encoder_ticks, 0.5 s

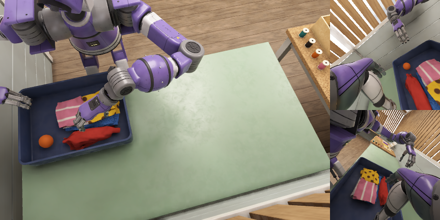R joints 121 109 -81 123 135 -79 -60, 294 -324 247, 1 14 -99, 26 96 14, 96, tips 16 -12 123, 21 105 125, 4 106 125, -13 107 122. L joints 113 38 -68 114 93 -60 -5, 455 -29 277, 10 -18 -98, -19 96 -20, 76, tips 15 -1 125, 21 -92 126, 4 -92 125, -13 -93 122. Torso joints 407. Base. Camera 778 153 1040, -36 10 -93, 25 97 1
3428,3283,1128,3445,3583,1154,1365,96,16,-12,123,21,105,125,4,106,125,-13,107,122,3330,2486,1273,3342,3111,1363,1996,76,15,-1,125,21,-92,126,4,-92,125,-13,-93,122,407,0,0,2048

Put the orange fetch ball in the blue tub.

done
